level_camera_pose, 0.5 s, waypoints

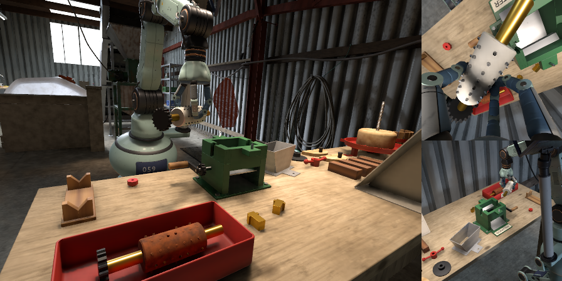R -45 73 639, 2 100 -3, 86 -3 -51, 36, tips 0 -55 146, 5 10 142, -6 10 142. Base. Camera 314, 1 22 97, 100 -5 0
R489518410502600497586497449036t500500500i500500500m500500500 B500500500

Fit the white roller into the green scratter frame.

R519520421503600496553495415021t500547486i470476467m531476466
